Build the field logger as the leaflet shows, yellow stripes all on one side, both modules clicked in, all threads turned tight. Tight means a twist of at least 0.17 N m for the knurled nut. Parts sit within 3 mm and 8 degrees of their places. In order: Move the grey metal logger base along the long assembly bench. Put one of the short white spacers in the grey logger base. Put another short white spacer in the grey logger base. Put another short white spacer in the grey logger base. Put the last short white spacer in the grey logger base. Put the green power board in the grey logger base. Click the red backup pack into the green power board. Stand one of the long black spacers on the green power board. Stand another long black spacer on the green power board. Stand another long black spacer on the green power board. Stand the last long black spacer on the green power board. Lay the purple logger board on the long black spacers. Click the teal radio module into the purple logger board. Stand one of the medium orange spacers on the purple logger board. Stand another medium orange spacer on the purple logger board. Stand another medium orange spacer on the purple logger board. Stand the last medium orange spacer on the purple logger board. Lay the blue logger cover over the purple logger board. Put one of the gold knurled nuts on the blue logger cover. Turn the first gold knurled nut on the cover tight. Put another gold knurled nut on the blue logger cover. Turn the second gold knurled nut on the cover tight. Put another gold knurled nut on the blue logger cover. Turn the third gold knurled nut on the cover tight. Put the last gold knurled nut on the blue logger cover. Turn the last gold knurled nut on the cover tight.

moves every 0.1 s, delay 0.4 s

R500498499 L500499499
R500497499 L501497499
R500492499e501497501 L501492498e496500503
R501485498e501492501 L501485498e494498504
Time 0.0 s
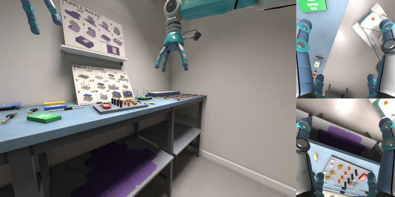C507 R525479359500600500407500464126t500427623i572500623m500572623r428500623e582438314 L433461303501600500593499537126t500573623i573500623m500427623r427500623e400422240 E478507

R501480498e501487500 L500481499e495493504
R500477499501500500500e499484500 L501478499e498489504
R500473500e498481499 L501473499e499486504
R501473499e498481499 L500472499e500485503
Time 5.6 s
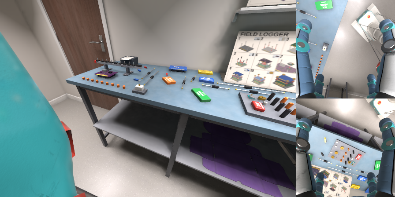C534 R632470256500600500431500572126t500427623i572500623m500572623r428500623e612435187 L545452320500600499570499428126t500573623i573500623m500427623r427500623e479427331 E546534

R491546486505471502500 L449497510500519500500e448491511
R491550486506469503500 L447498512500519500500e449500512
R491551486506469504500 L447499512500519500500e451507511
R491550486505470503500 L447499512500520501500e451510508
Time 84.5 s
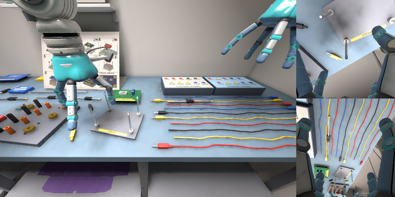C534 R575515327481598496445486418126t500427623i572500623m500572623r428500623e629457269 L460537307500600500599500512108t500561623i596500609m500439624r410500614e393463289 E500534

L509498523501478500500r497500497
L508499523501478500500r498500498
L508499523501478500500
L508499523500478500500
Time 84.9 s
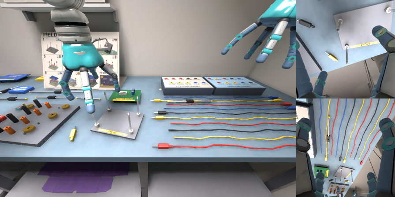C534 R575515327481598496445486418126t500427623i572500623m500572623r428500623e629457269 L462534314500600500592500539109t500561623i596500609m500439624r407500611e396462291 E500534

L508498523500478500500r498500498
L508498524501478501500r498500498
L509499523501478501500r498500498
L509499523501478500500
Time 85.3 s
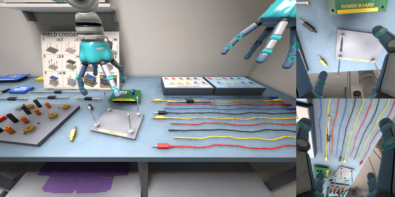C534 R575515327481598496445486418126t500427623i572500623m500572623r428500623e629457269 L466534325500600500573500568109t500561623i596500609m500439624r408500612e403463294 E500534

L508498523501478500500
L508498523501478500500r496500497
L508499522501479500500
L507500518500483500500
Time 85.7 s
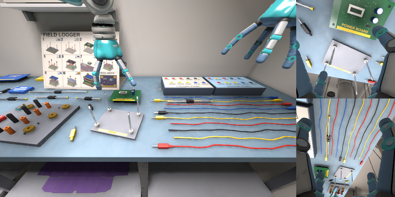C534 R575515327481598496445486418126t500427623i572500623m500572623r428500623e629457269 L470534335500600500546500589109t500561623i596500609m500439624r410500614e411465296 E500534

L505501512500488500500r497500497
L502500506501494500500r497500497
Lr497500497
Lr498500498
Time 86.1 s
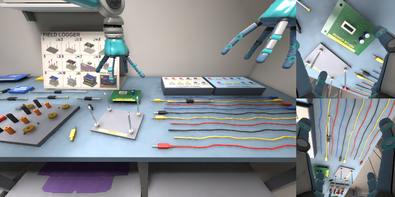C534 R575515327481598496445486418126t500427623i572500623m500572623r428500623e629457269 L473534346500600500514500599109t500561623i596500609m500439624r408500613e421467298 E500534

hold
L500501499
L501512498r498500498
L501524496r498500498
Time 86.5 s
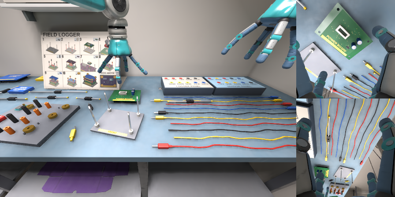C534 R575515327481598496445486418126t500427623i572500623m500572623r428500623e629457269 L475535349500600500503500600109t500561623i596500609m500439624r407500612e425468299 E500534

L501534496r498500498
L500538496
L500534497
L500527499r496500497
